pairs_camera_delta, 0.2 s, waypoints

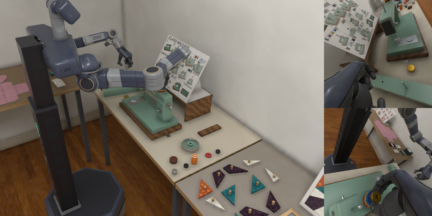R -5 -133 1692, -1 83 56, -95 -18 26, 24, tips 15 27 124, 24 66 126, 6 66 125, -10 40 66, -22 39 59. L -257 -284 2087, -6 88 48, -89 -26 38, 29, tips 16 -16 107, 16 -78 108, 6 -43 74, -10 -40 66, -21 -39 59. Base. Camera 1879, 1 -83 -56

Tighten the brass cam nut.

R: position x=+1 y=+0 z=-2 rotation rx=-0.3 ry=+22.4 rz=+15.1 grip=-17 thumb thumb_x=+1 thumb_y=+7 thumb_z=-2 index index_x=+0 index_y=-4 index_z=-1 middle middle_x=+0 middle_y=-4 middle_z=-2 ring ring_x=+0 ring_y=+0 ring_z=-3 little little_x=+1 little_y=+0 little_z=-3 | L: position x=+0 y=+0 z=-2 thumb thumb_x=-1 thumb_y=+0 thumb_z=+0 index index_x=+0 index_y=+0 index_z=+0 middle middle_x=+0 middle_y=+0 middle_z=+0 little little_x=+0 little_y=+0 little_z=+0 | base forward=+0 left=+0 turn_left=+0.0
